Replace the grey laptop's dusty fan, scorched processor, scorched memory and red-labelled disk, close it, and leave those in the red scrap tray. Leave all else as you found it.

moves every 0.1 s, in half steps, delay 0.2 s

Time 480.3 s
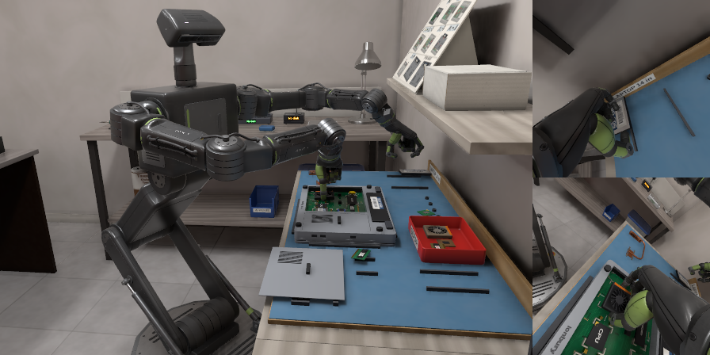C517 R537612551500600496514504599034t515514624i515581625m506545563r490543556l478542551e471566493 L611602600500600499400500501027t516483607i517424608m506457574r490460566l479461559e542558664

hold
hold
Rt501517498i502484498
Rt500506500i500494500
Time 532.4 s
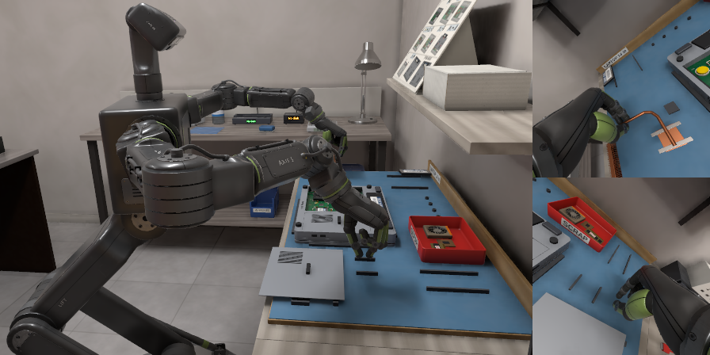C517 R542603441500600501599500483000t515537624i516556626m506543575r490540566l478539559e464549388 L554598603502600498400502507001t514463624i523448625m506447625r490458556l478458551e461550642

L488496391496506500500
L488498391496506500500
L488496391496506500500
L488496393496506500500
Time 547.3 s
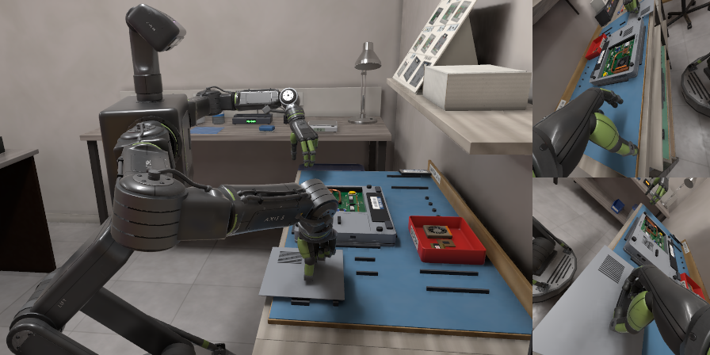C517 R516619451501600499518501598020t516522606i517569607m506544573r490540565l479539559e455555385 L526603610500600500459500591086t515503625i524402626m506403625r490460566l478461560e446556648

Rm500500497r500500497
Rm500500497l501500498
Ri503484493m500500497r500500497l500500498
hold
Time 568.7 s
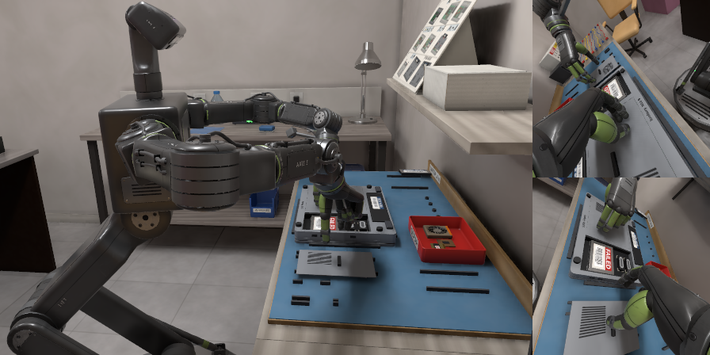C517 R532605472500600498565501576068t515508625i523591626m506590625r490540565l479539559e474545393 L531608527500600500517500599008t515465624i524442625m506441625r490460566l479461560e495558612

R498494560502566498500e575488563
R498494560500566496500e582486578
R498494560500564498500e581484590 Lt500498499
R498496556502560498500
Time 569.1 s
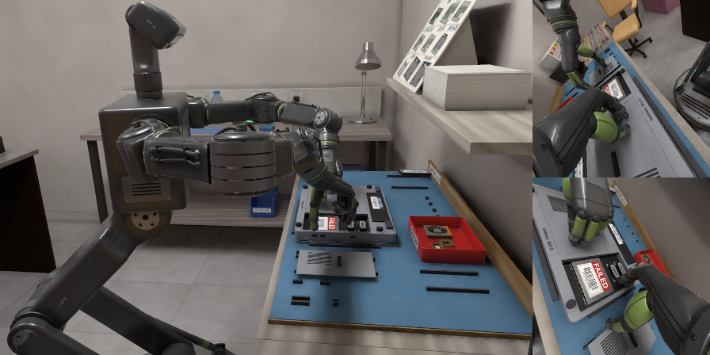C517 R532604486500600499595501532072t515503624i523591625m506591625r490540566l478539560e492543408 L531608527500600500517500599008t515465625i524442625m506441625r490460566l479461560e495558612

R498496550502554498500
R497506536500540500500
R497518520500524500500
R499516508500512500500
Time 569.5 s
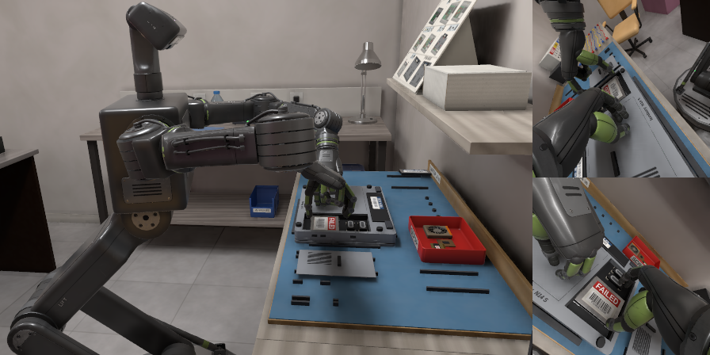C517 R532604498501600500600500490073t515503624i523591625m506591625r490540566l478539560e505542427 L531608527500600500517500599007t515464624i524442625m506441625r490460566l479461560e495558612

Lt500499500
hold
hold
hold
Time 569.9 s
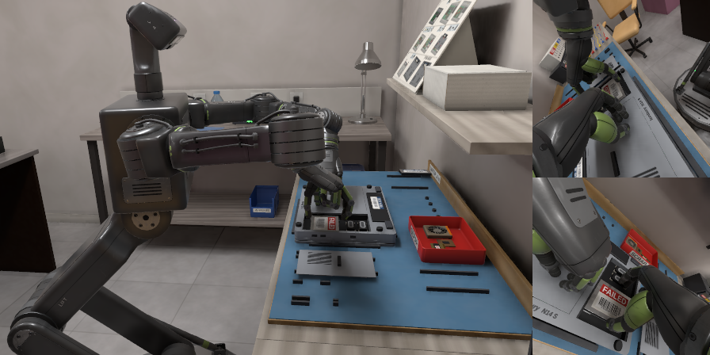C517 R532607500500600500598500482073t515503624i523591625m506591625r490540566l478539560e507543429 L531608527500600500517500599008t515464624i524442625m506441625r490460566l479461560e495558612

hold
R498500498
Lt501499500
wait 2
R498510500 Lt501500500
R496522500500498500500
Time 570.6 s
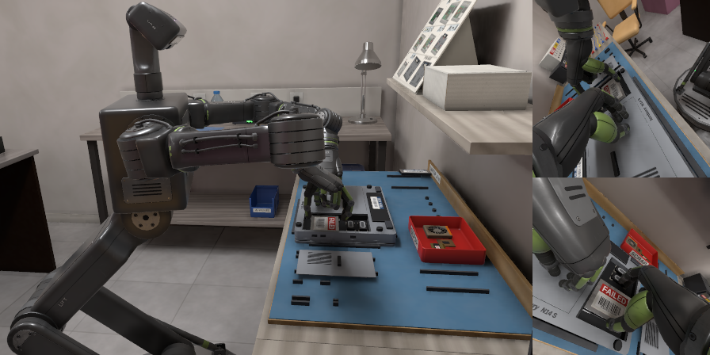C517 R532607500500600500598500482073t515503624i523591625m506591625r490540566l478539560e507543429 L531608527500600500517500599007t515464624i524442625m506441625r490460566l479461560e495558612

R494526502
R494524502
R496514500
hold
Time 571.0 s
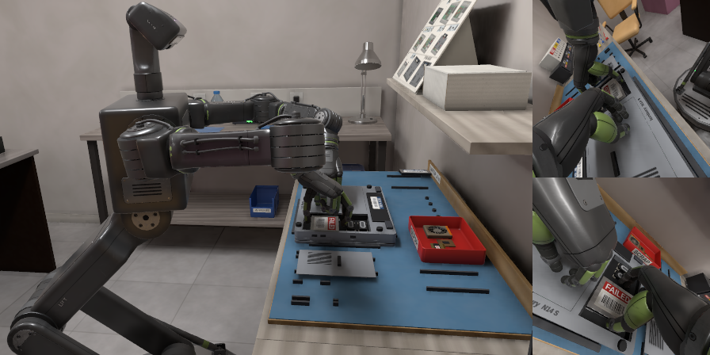C517 R531611500500600500599500483073t515503624i523591625m506591625r490540566l478539560e507546430 L531608527500600500517500599008t515465624i524442625m506441625r490460566l479461560e495558612

hold
Rt500505500i500494500m500495500
hold
Rt500505500i500494500
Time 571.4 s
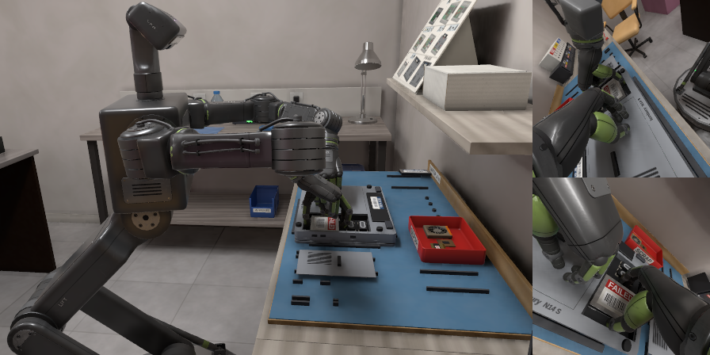C517 R531613500501600500599499483072t515503624i523590625m506590625r490540566l478539560e508547430 L531608527500600500517500599008t515465624i524442625m506441625r490460566l479461560e495558612

Rt500499500i500499500m500495500
Rt500511500i500494500
Rt502535495i499482499m500484497r500500498l501500498
Rt504556484i498471496m499474494r500500497 Lt500500501
Rt505560479i498468494m499471492l501500497
Rt506560477i498466493m499469491r500500497
Rr500500497l501500497
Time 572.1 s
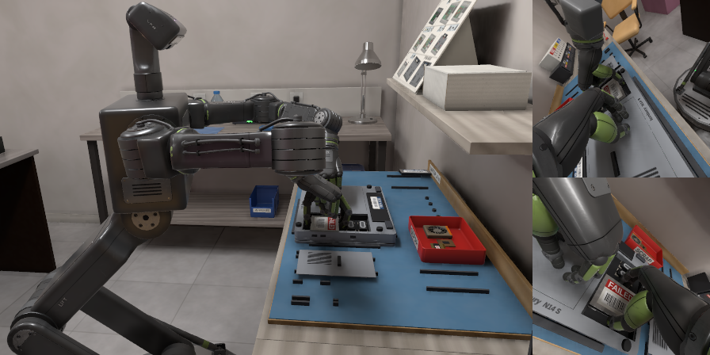C517 R531613500500600500599500483064t515507624i524586625m506586625r490540564l479539558e508547430 L531608527500600500517500599008t515465624i524442625m506441625r490460566l479461560e495558612

Ri497466493
Rr500500497l500500498
Rl500500498
R500498500 L498506500t501501499
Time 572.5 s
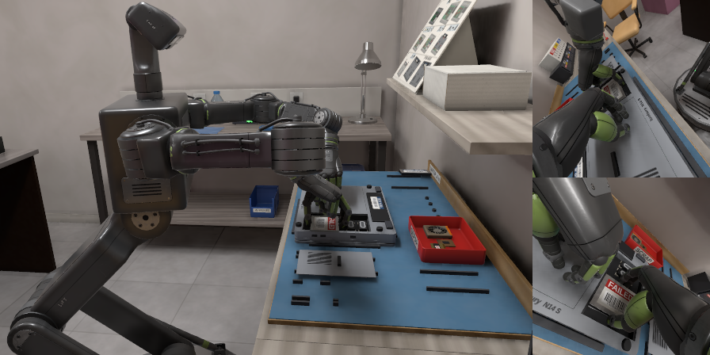C517 R531613500500600500599500483063t515508625i524586625m506586625r490540560l479539555e507547430 L531608527500600500517500599007t515464625i524442625m506441625r490460566l479461560e495558612

R500492500r500501498l500501498e500490500 L498510500
R500488500e500488498 L498514500
R500484500e498488500 L496518500
R500480500r499501499l500501499 L496518500
R500476500 Li500499501
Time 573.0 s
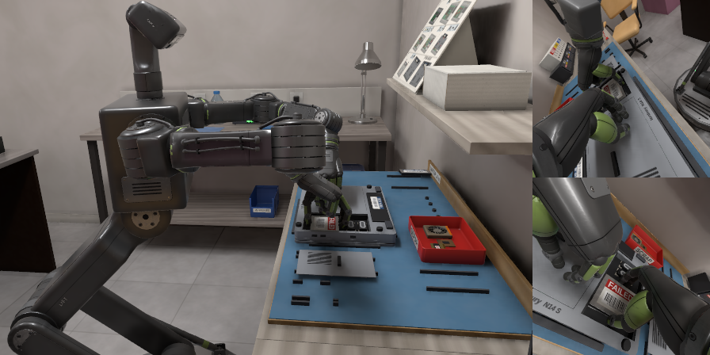C517 R531612500500600500599500483063t515508625i523586625m506586625r490541558l479540552e508546430 L531608527500600500517500599008t516465624i524442625m506442625r490460566l479461560e495558612

R498478498 L496520500
R498494498500500500500r500501499l500501499
Lt499499501i501497501
hold
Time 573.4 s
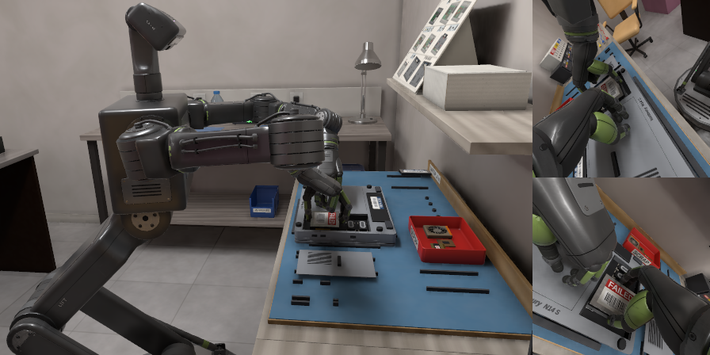C517 R531609500501600500599499483063t515508625i523586625m506586625r490541557l478541552e507544430 L531608527501600499517500599008t516466624i523443625m506442625r490460566l479461560e495559612

hold
hold
Rt505557479i498468494m500471492r500501500 L494500500t499504501i500494501m500497500e498496502
R500496500t504552483i498471495m500474493 L494482504t498504501i500493501e498484504
R498482500t504548486i498473496m500476494 L496470522498496500500t499504500
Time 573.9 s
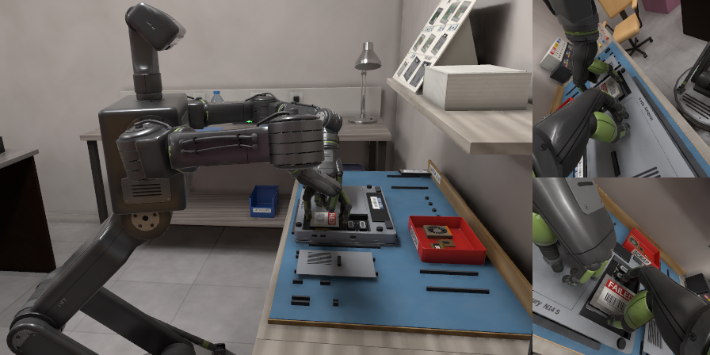C517 R531609500501600500599499483063t515508625i523586625m506586625r490542556l478542551e507544430 L531608527500600500517500599007t516464624i524442625m506441625r490460566l479461560e495559611

R496470500t503546488i498475497m499477495 L491472547500490498500t500501499i500500499
R506466498t503544489i498476497m499478495 L490478575500484498500i500502499
R519476491t503542490m499479496 L489492597500480500500
R543490481t503541491i499477498 L488498607500478502500i500501500e435496571
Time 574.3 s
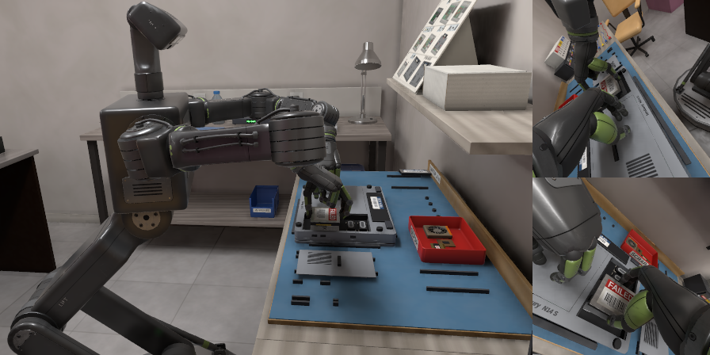C517 R532605500501600500599499483064t515508625i524586625m506586625r490543556l478542551e507542429 L531603534501600500512500599015t514468624i524437626m506439625r490460566l479461560e492556616

R564498469i499478498m500480496 L488498607500478502500e431494565
R579500462t502540491 L490496607500478500500e428496560
R587500459 L490496607500478500500
R587500457500502498500t503539492m499481496 L488498607500478500500
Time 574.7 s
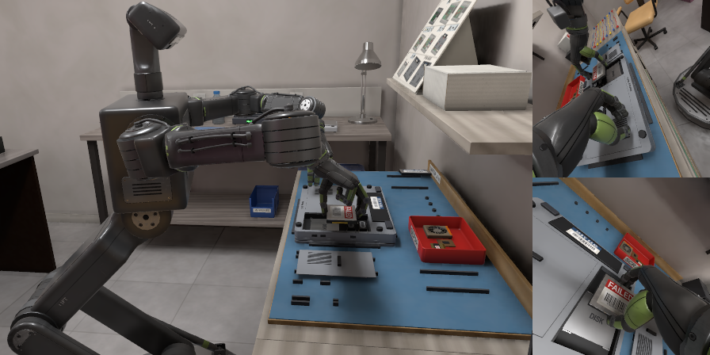C517 R543604495500600500599500483064t515508625i524586625m506586625r490543556l478542551e504542425 L529603558500600500495500600014t515468624i524438625m506439625r490460566l479461560e478555632

R587500457e498504494 L488498607502478500500
R587500457 L488498607502478502500
R589498457 L488496607500478502500
R589500457 L488498605500478500500
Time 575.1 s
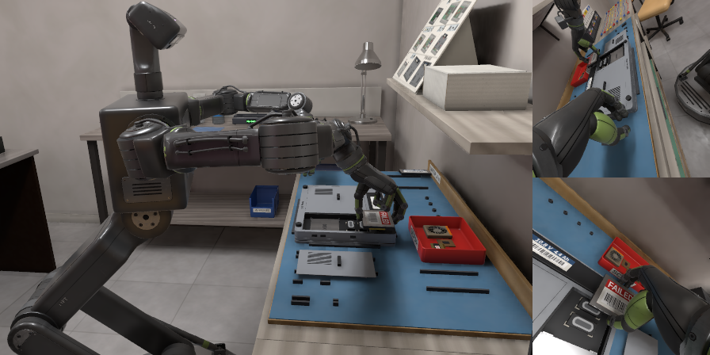C517 R563604485501600500598499482064t515508625i524586625m506586625r490543556l478542551e503543422 L527603582501600500478500597014t515468624i524438625m506439625r490460566l479461560e461555643

R587500459502502500500 L489498599502478500500
R585500460e514508525 L492496579502482500500
R581498462 L494496553500488500500
R564498469 L496498526
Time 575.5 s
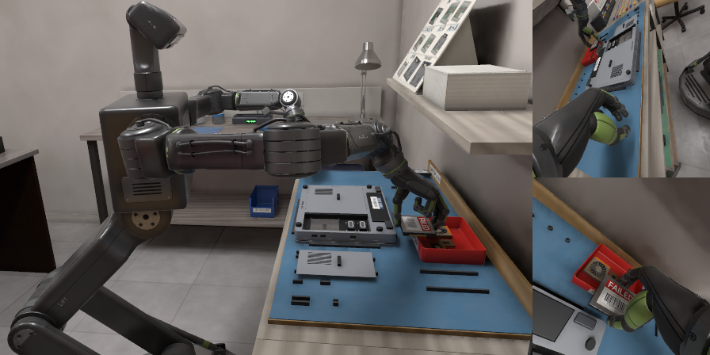C517 R585605475500600500598500481064t515507625i524586625m506586625r490543556l478542551e505546425 L525603607500600500461500592014t515468624i524438625m506439625r490460566l479461560e446555648

R543500481
R519498491
R504496498
R498496498500500498500
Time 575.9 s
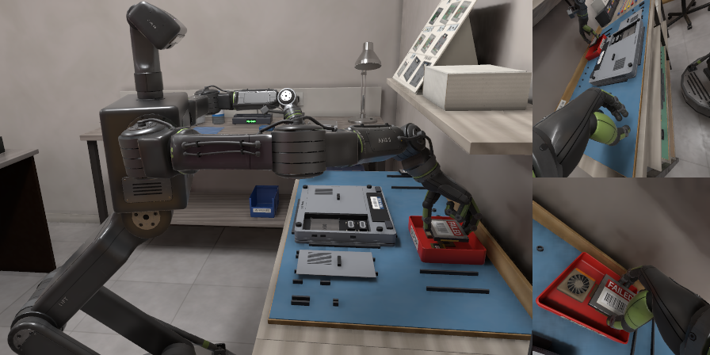C517 R595605470500600500598500481064t515507625i524586625m506586625r490543556l478542551e508548430 L525603610500600499458501591014t515468624i524438625m506439625r490460566l479461560e444555649

hold
R498500498
R498514500
R498528500500498500500
